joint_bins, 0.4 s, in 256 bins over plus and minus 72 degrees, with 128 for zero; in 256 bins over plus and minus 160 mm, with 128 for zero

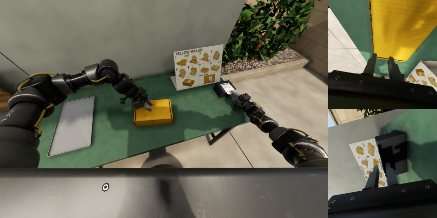R joints 32 44 -51 42 11 35 152, 685 -520 77, 94 32 -12, -12 -3 -99, 18. L joints 73 32 -81 103 -66 -2 65, 495 82 166, -1 -50 -87, 100 -4 0, 30. Torso joints 795. Base. Head 0 56. Camera 121 0 698, 56 0 -83, 0 -100 0

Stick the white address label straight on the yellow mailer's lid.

128 128 128 128 128 128 128 0 128 128 128 128 128 128 128 69 128 128 128 128 128 128
